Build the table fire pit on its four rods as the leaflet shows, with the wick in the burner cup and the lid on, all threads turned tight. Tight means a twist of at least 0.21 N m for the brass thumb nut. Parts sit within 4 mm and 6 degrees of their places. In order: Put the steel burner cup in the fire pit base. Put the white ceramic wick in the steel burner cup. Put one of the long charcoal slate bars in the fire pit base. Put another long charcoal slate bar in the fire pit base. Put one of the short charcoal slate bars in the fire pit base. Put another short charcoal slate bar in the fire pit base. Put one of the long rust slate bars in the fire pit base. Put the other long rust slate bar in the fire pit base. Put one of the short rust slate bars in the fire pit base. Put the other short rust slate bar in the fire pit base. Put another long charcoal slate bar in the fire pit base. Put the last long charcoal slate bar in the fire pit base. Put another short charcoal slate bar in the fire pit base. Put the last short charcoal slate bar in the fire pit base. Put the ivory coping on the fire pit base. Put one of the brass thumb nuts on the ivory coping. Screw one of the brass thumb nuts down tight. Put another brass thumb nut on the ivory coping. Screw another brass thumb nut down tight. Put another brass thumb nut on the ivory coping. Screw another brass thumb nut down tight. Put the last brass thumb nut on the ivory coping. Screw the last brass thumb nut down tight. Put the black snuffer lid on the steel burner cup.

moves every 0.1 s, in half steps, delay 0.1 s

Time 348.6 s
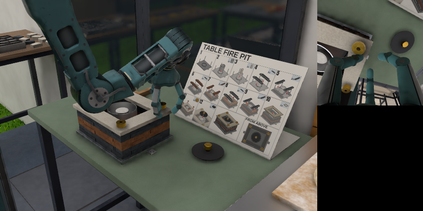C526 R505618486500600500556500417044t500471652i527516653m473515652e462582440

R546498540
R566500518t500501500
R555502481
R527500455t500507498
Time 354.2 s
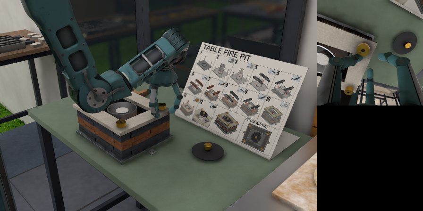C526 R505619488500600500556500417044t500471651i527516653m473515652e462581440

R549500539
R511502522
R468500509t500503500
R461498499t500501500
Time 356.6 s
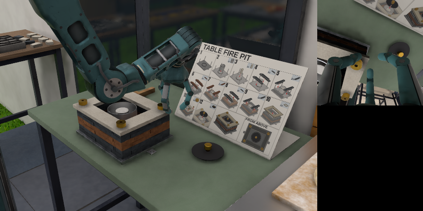C526 R514619495500600500556500417047t500467653i527516653m473515652e470578445

R450500454
R436500487
R444502521t500497501
R481502546
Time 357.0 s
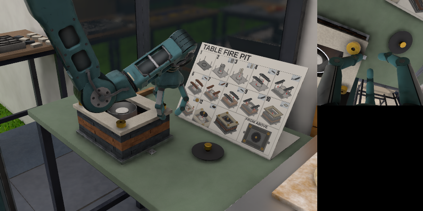C526 R508619485500600501556500417045t500470652i527516653m473515652e463581439

R518502557
R542498550
R547498534i497498499m501499500
R510500517500494500500i492495499m506496500
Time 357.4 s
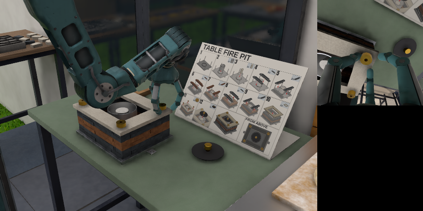C526 R507619495500600500556500417048t500466653i527516653m473515652e466580444

R465502505500488500500i489494500m509495501
R460500499501488498500i490494500m510495500
R479498498501490498500t500506499i497498499m503498499
Rt500517495i487493492m514492492
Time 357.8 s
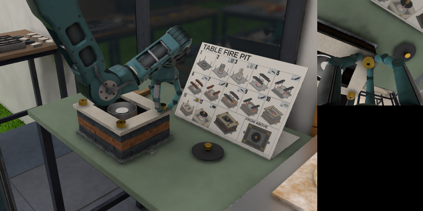C526 R505619497500600500561500421033t500468653i518510653m480511653e465580445

R502502501499504502500t500527488i474485481m525485482
R504500502499544502500t500528484i466480472m532481474
R501498503500588500500t500523486
R501496503501612498500t500523487i468482475m531482476
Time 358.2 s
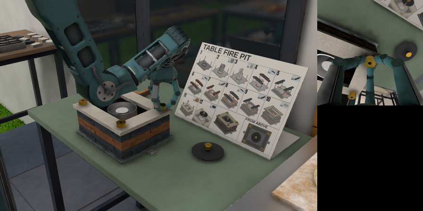C526 R505619496500600499554500416022t500480650i516509651m484509650e464580444

R502496501503616499500
R502498501503616499500
R502496501501608498500
R502496501501570498500
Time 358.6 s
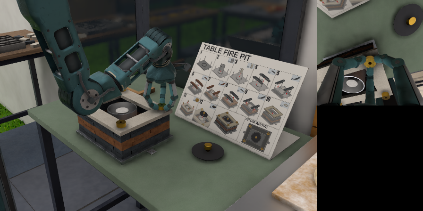C526 R505619497499600500477500403022t500480649i517510651m484509650e454583438

hold
hold
hold
Rt500512494i481490489m517491490
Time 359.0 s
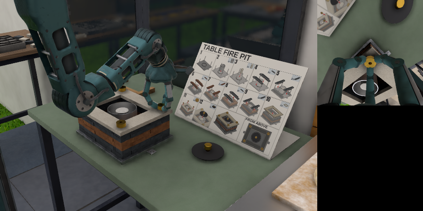C526 R505619497500600500449500414022t500480649i517510651m484509650e452584438

Rt500499500i499500500m501500500
R504496500500502500500i501500500m499500500
Rt500499500i501500500m499501500
Rt500498500i501501499m500500499
Rt500497500i502501500m500500499
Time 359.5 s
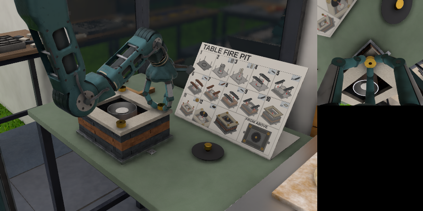C526 R505619497500600500448500415027t500478650i519511651m481511651e452584438

hold
Rt500500499
Rt500502500m501499499
hold
R498500499500476500500
R498502499500432500500
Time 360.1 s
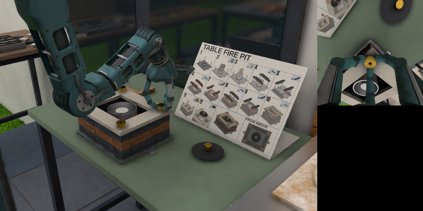C526 R505619497500600500448500415030t500477649i520512651m480512651e452584438

R501502498500400500500m501499499
R503500499500386500500m501500500
R502498501500384500500t500494503i498499501m500500503
R500500500500384500500m505497503
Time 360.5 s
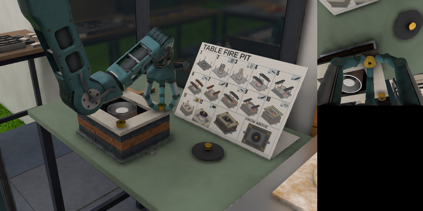C526 R505619497501600500506500400029t500477650i520512651m481511650e457583440

R500500500500410500500i497498501m501499502
R499498502499454502500i496498500m504497500
R499498502499486502500t500501500i499500500m502499499
R500500500t500513495i485491492m517490491
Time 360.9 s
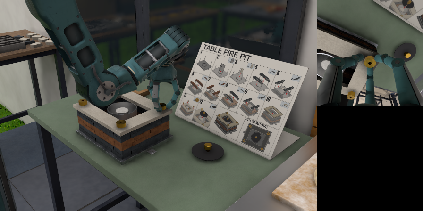C526 R505619497500600500563500422030t500472653i519511653m482510653e465580445

R500500500500526500500t500524489i472484481m530483480
R499500502500570500500t500529484i464479470m537479469
R499498502500602500500t500525486i465480472
R498498504501614498500i467481474m535480471
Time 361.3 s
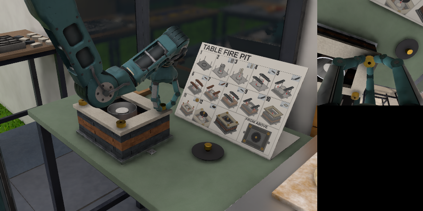C526 R505619496500600499546500411021t500478650i516509651m485509652e463581443

R500498506501618498500t500526485
R501498507501620498500i468482475m533481472
R503496508503596497500
R505496509503554497500
